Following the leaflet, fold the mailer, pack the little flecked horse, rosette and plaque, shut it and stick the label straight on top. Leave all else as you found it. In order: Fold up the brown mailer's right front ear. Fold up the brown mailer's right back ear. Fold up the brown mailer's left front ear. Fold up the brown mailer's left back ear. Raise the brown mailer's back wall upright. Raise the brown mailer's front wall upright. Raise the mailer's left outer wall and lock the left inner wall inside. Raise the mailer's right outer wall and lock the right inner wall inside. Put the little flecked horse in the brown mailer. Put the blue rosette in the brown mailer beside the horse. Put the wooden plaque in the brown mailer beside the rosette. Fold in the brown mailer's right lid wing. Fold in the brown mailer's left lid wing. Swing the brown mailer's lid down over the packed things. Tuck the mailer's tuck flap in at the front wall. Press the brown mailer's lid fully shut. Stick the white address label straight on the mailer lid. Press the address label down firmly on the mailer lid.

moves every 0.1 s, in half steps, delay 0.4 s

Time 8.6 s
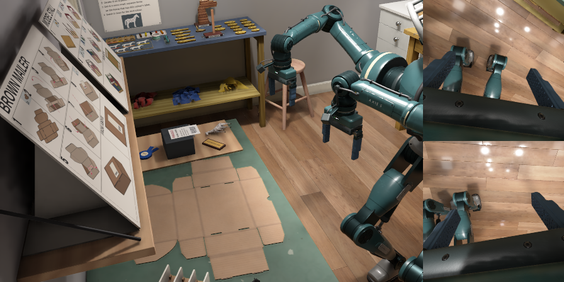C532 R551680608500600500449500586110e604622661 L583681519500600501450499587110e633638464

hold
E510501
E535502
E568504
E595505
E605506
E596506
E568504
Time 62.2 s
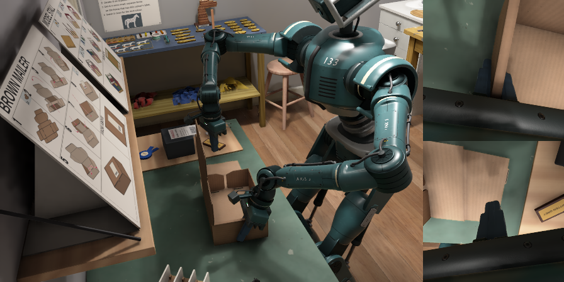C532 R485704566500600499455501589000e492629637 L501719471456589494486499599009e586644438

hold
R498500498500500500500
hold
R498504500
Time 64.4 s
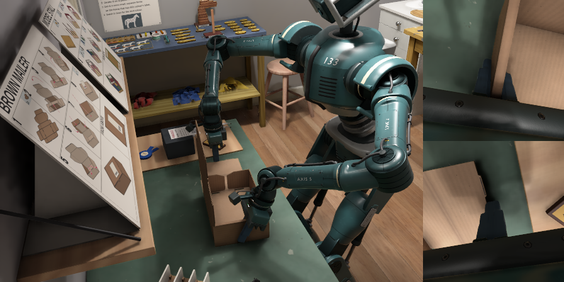C532 R485718570502599489485511598000e495636644 L501719470456590493485500599009e587644438

R510486443508498499500
R506484450524500502500
R506476452532502505500
R504466454535500506514e473460396 Le504512501
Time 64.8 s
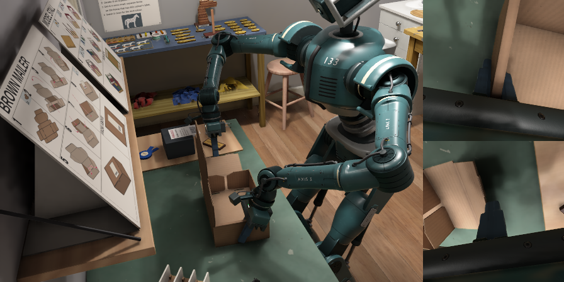C532 R486710565504594466486534593000e498637653 L502719470456590493485500599009e587644438

R503458460532500505500e484458406
R502452466526500504528e493460424
R501454470516500503500
R501458470504500501527
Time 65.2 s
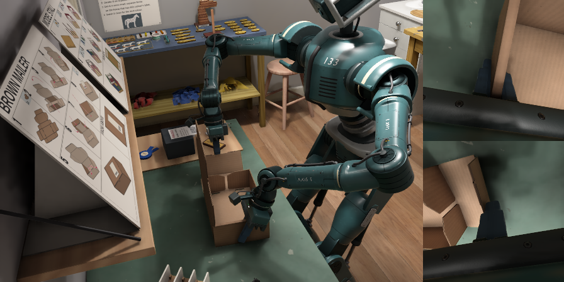C532 R488706554503598480485520597000e492633637 L502719470456590494485500599009e587644438

R501470468492502499500
R502482464482500497523
R503496460478500496500
R505506456476500498519
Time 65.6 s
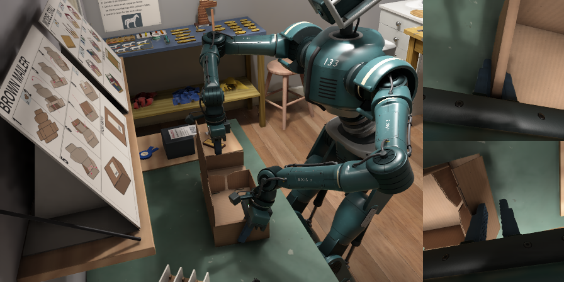C532 R489697546500600499484501599025e490625620 L501719470456590493485500599009e587644438

R505514456474500498500
R505520460474500496519
R502528464474500496500
R504536466474500496513
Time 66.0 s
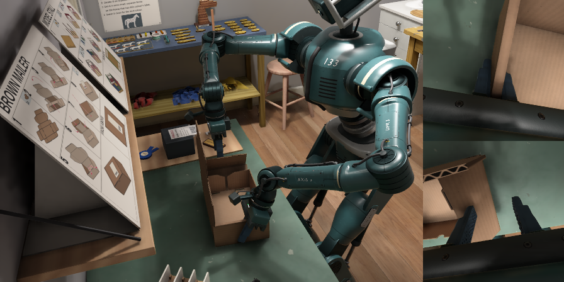C532 R490692538502599486484514598061e490627619 L501719470456590494486500599009e587644438

R503542468476500496500e502536511
R503540472482500499487e502528500
R502528478491504507500
R501518482499508516482
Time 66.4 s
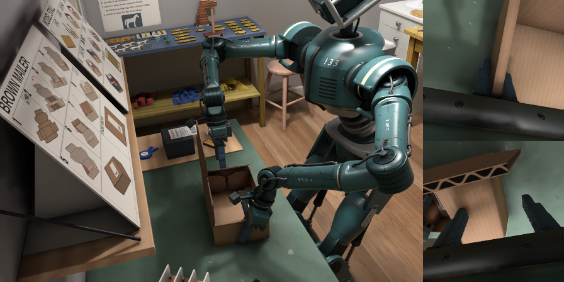C532 R491697529505594467485533593089e490634622 L501719470456590494486500599009e587644438

R502514486509508520500
R502518490515506519491
R499518494518504515500
R498518500520504514500
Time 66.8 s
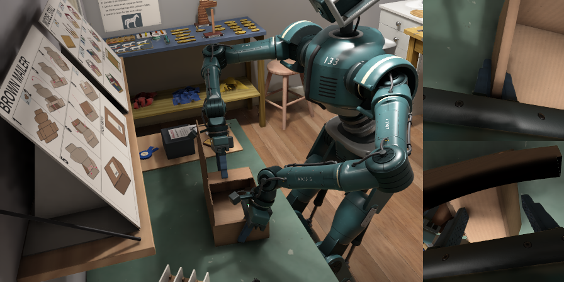C532 R492704524503590456486544589079e490638621 L501719470456590494486500599009e587644438

R498520500520504512500
R498518500520502512488
R497518504518502511500e505486460
R498518502516502513500e506490463
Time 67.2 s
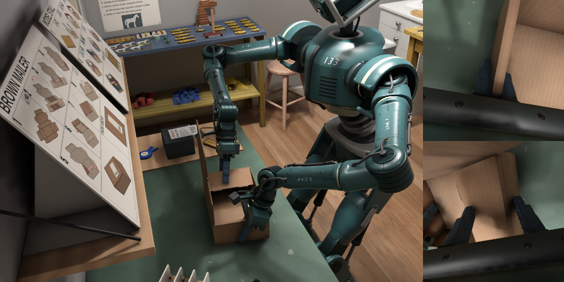C532 R492707522487593467485531594061e490636611 L501719470456590494487500599009e587644438

R498518502516500513500
R497518504514500513490
R496522510513502516488
R498526510510500522487
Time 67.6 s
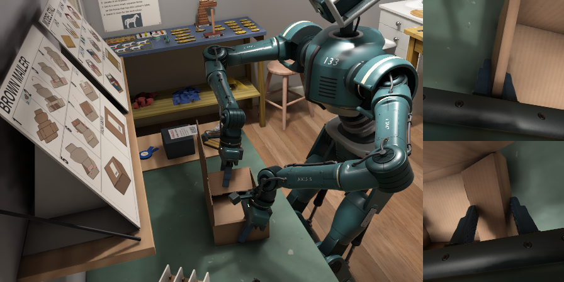C532 R492710523477595481485516598049e491633602 L501719470456590494487500599009e587644438

R498530510505500521500
R498530510499500516490
R498532512500500510500
R501530508499498504490
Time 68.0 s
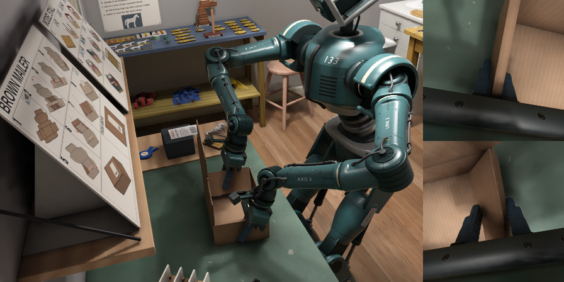C532 R491713525465593492485502599033e493634595 L501719470456590494486500599009e586643438

R498520510500498500488e500504500
R499520508
hold
hold
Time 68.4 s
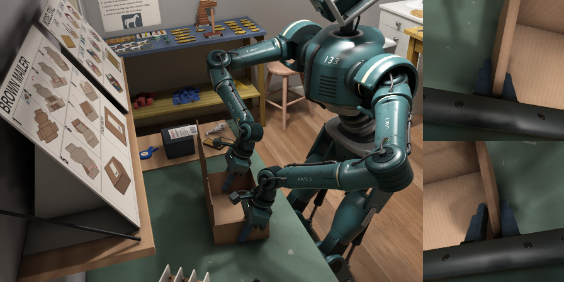C532 R491717527454588492485500599020e493636594 L501719470456590494487500599009e586643438

hold
R499514508500498500505
R498510510500498500509
R498508512508498501500
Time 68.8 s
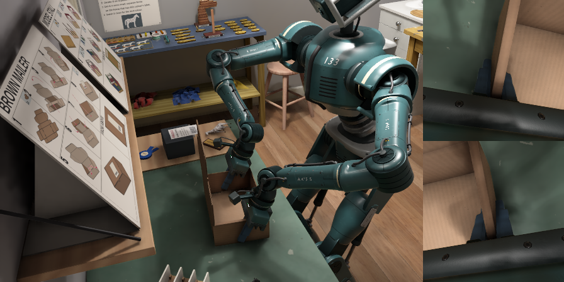C532 R491717528453588493485500599009e493635594 L501719470456590494487500599009e586644438

R496506511516498503500
R497506508512498502500
R497510506506500501500
R497524508
